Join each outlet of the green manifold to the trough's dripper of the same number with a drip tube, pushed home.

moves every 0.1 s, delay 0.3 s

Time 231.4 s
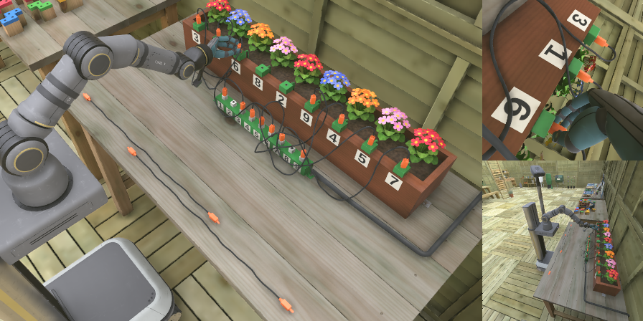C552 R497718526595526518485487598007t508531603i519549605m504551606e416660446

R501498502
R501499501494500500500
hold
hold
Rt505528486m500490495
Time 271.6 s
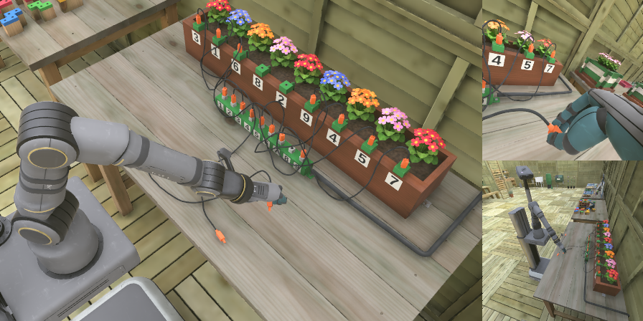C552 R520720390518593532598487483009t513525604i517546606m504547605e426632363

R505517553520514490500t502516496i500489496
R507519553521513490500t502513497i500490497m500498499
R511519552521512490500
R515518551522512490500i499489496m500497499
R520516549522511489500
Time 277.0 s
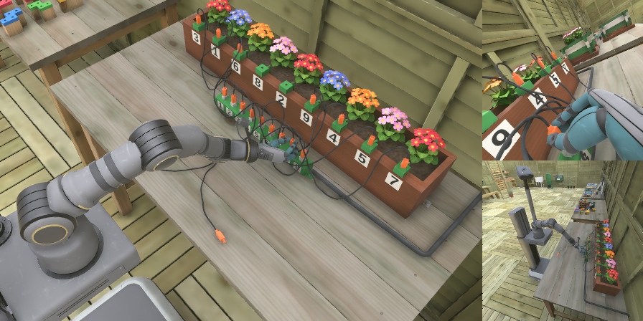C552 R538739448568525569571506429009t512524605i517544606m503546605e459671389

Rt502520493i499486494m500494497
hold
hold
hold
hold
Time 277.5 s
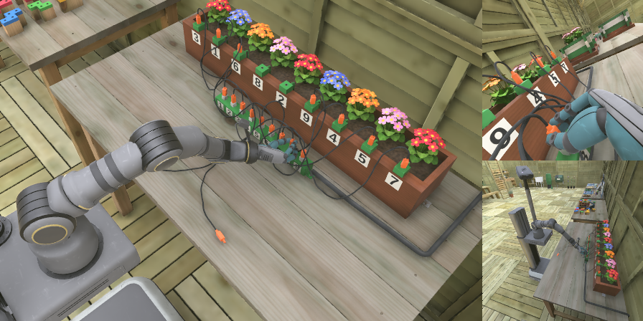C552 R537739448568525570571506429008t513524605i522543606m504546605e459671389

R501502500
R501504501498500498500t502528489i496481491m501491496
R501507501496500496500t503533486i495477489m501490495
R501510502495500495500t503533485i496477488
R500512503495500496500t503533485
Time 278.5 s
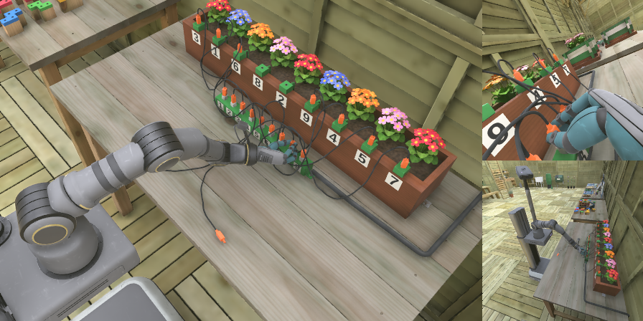C552 R538741448569524568570498429007t514525605i518544606m502545605e459675391

hold
R500505503500499502500
R502499500501499504500i497473487m500488494
R503496499504499506500
R503494498506500507500
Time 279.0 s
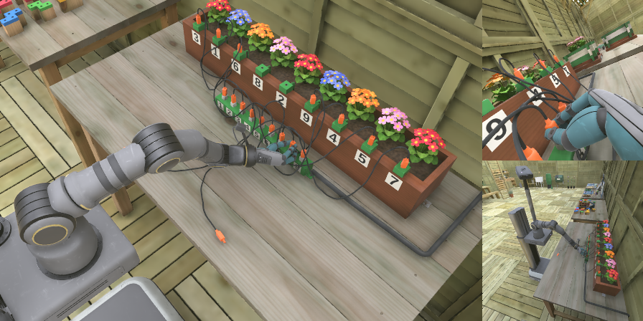C552 R537743448570523567570495429006t519527605i518546607m504546606e459677393

R502495499505500506500
Rt501534484i497474487m502488494
hold
R501497500
hold
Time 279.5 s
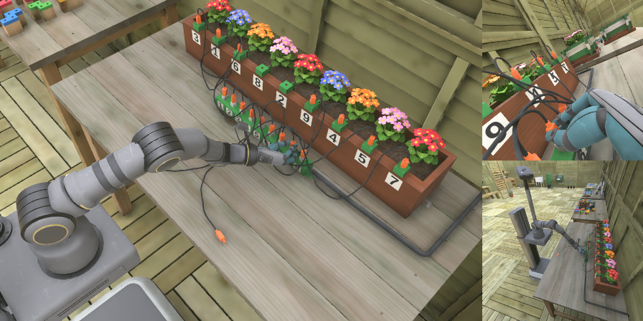C552 R538742448568525569570503429007t516526605i518545606m502546605e459674390

hold
Rm500488494
Rt501527489i498482491m499493496
Rt499508497i500501499m499506499
Rt498491499i501516500m498518500
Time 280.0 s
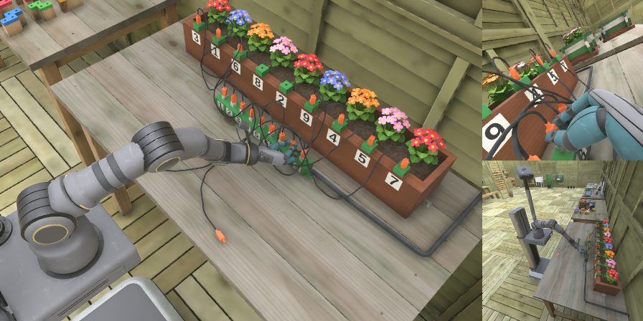C552 R538742448568525569570504429007t515525605i518544606m504545605e459673390

Rt498488499i501519500m500516500
Rt499486499i499520498m500515500
Rt500492500i499510499m500510500
R501501498t500498500m500510501
Rm500510501
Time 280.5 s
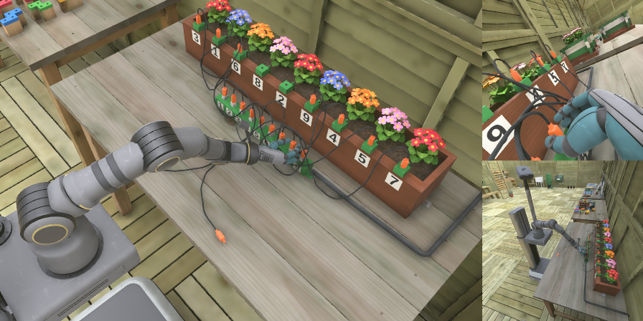C552 R538741448568525569570504429024t513520604i519555606m504557605e459673390

Rm500511501
hold
Rm499512501
hold
R502501497m499512502
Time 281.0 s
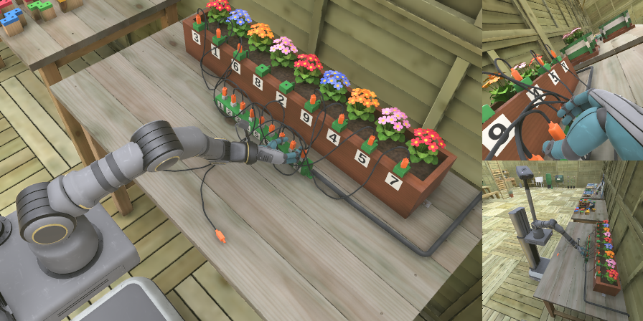C552 R537741448568525569570504429037t512513604i518565605m504561604e459673390

R501500496
R497499492m500512502
R491496486
R481491477497498501500
R471485470494497502500
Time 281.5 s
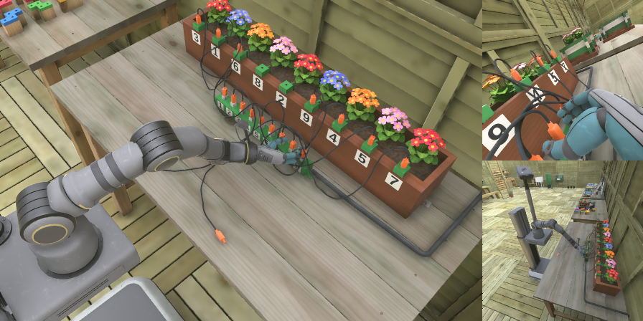C552 R537741448568525569570504429039t512513604i518565605m503565605e459673390

R462480467489494503500m500501500
R457478468484491505500m500493499e477449476
R452480476480489506500m500491499
R447485487478487507500
R443490498478486507500
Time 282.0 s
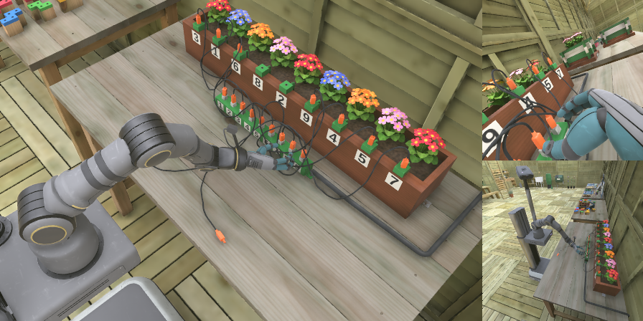C552 R528736438565531570573501432044t512513604i518565605m503574606e456662385

R441494505479485508500
R441496510480485508500m500499500
R442498513480484509500
R443499514481483509500
R443500515482482509500
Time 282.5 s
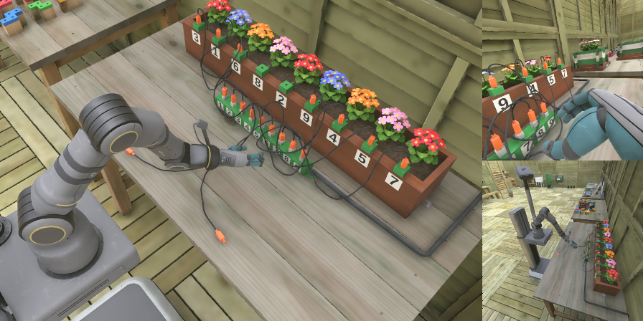C552 R506732435548556567585490447039t512513604i518565605m503566605e444645380

R443500515483481509500
R444500516484481508500
R444500516484480508500
R444501516485479508500
R444501516487478508500
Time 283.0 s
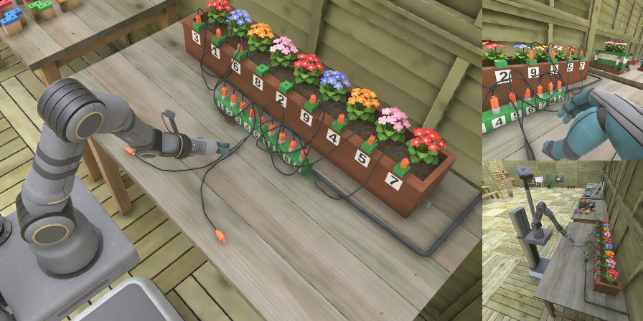C552 R482732440526576559595490472039t512513604i518565605m503565605e430636379

R443501516488478507500
R444501516489477506500
R443501516490476505500
R444502516491475504500
R444504516492475503500
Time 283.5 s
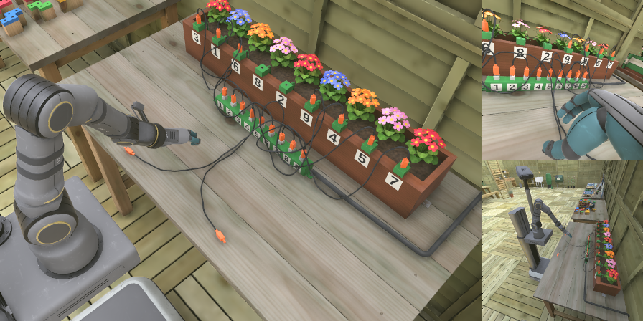C552 R459733446502588547600497501039t512513604i518565605m503565605e418631377

R445509516494475502500
R446515515495474501500
R450523513496474499500
R455530510496474498500e526513525
R466531507498475497500
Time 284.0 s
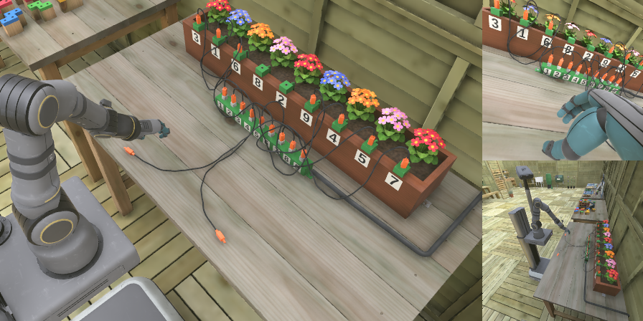C552 R435735452485593534594502535039t512513604i518565605m503565605e413630376

R477526505499477496500
R488517503500483497500
R495509501
hold
hold
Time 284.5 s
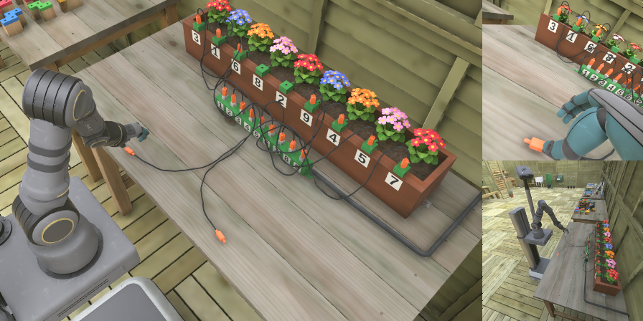C552 R420746455479595524577501564039t512513604i518565605m503565605e421634385

hold
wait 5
R499507500500496500500t500504500i500496500m500495500
R496513500500491500500i500495500
R496519500500488500500t500504500m500495500
R497520500500487500500t500504500i500495500m500495500
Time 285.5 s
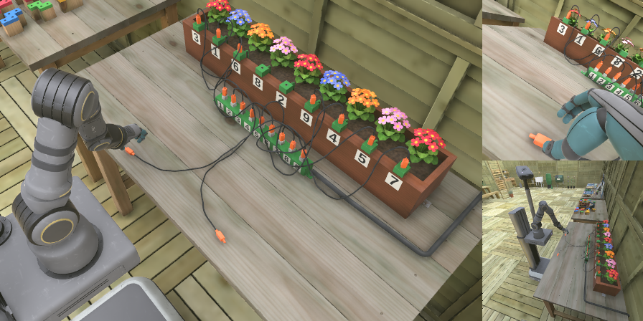C552 R419748455479595523573500568039t512513604i518565605m503565605e424636387

R498519500t500504500i500496500m500495500
R499516500t500504500i500496500m500495500
R500511500t500504500i500496500m500495500
R500506499500499500500t500504500i500496500m500495500
Rt500504500i500495500m500496500
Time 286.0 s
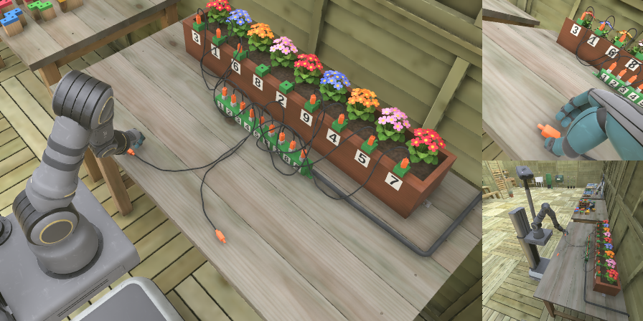C552 R418753455476595519564500577028t513518604i518559605m503558605e431641391

Rt500504500i500495500m500496500
Rt500504500i500495500m500496500
Rt500504500i500495500m500496501
Rt500505500i500495500
Rt500499500i500500499m500497501
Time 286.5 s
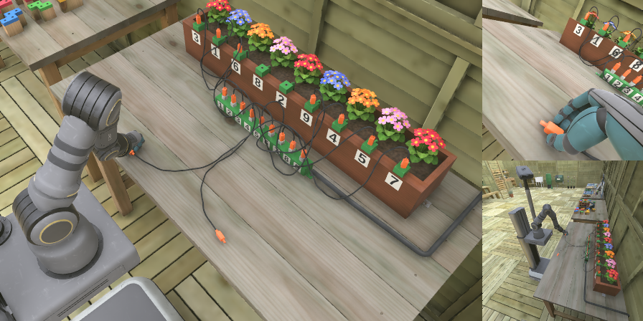C552 R418756455477595519562499579016t513524604i518553605m504552605e433643392

R499501498t500504499i500497499m499500500
R500491499499498500500t501511497i500493498m500498499
R503478500498496497500t502517494i499490496m500497498
R514460503498492492500t501515495i499491496
R526449505497488487500t501511496i499493497
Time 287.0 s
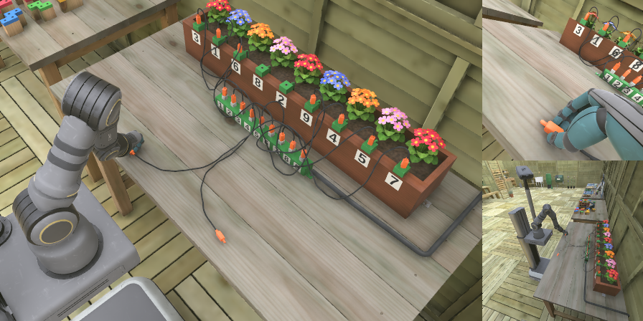C552 R418756455477595519562499579011t513525605i518549605m504549605e433643392

R540446507496486483500t501510497i500492497m500497499
R550450509496486480500
R558456510496486478500
R562460511496487478500t501512496i499491497
R564464511496488477500t501514495i499490496m500496498
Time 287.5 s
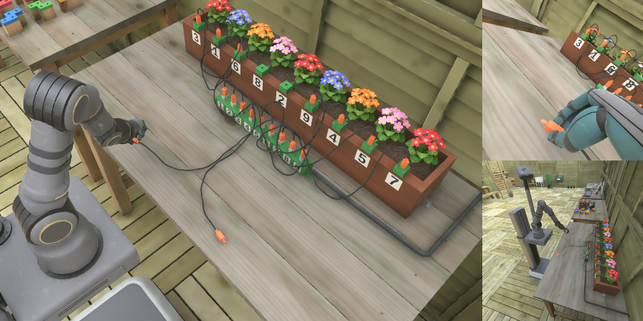C552 R425742456486598514552495585009t513528604i517549605m503549604e421633382

R565466511497489476500t502515495i499489496m500495498
R566467511497490476500
R566467510496490476500
R566468510496491475500
R566468511496491475500
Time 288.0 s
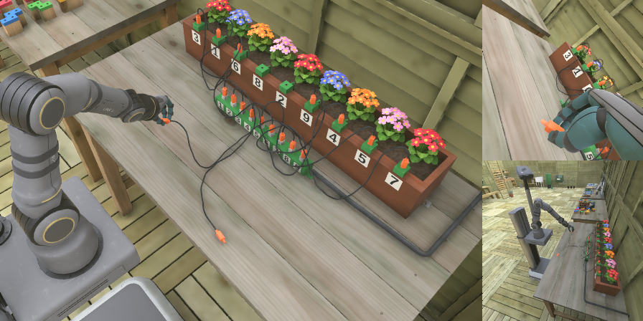C552 R449726461514599509533487593008t513528604i518548605m503549605e415630378

R566469512496492475500
R566470514496492475500
R564473520496493475500
R563477527496493475500
R558484538496493475500
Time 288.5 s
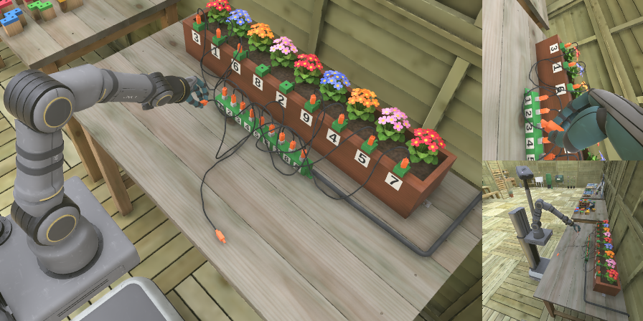C552 R476713465545589508515483597008t513528604i518548605m503549605e418632381

R553491547495494474500
R544499556495494474500
R536505563495494474500
R529510566495494474500
R523513566495494475500
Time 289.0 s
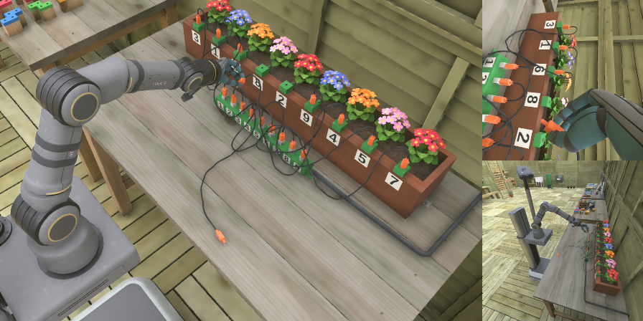C552 R502704477571569509501487599008t513528604i518548605m503549605e426639392

R514512556495494476500
R507510543495494478500
R502506527497496484500
hold
Rt500513496i500491497m501496498
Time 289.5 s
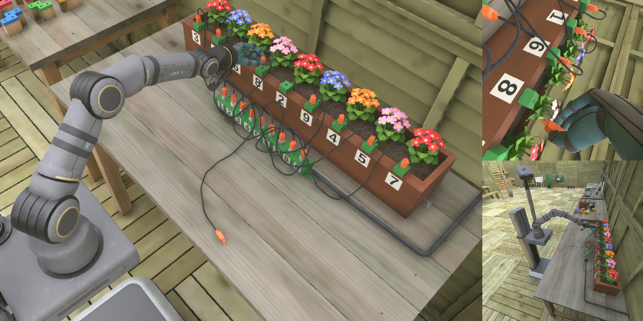C552 R515707502590542510490496599008t513528604i518548605m503549605e427662415

Rt500510497i500493498m501497499
hold
hold
hold
hold
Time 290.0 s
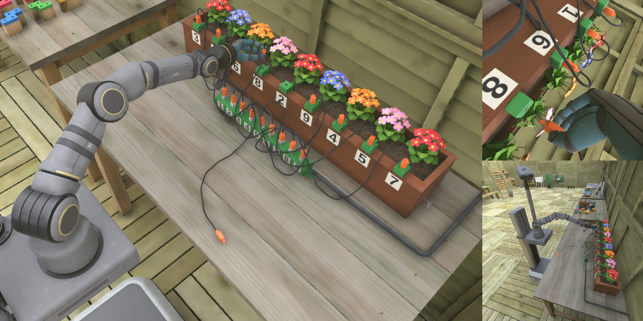C552 R515708509595530513487500599009t513528604i518548605m504549605e426671420

R500500498
hold
hold
R500499499
hold
hold
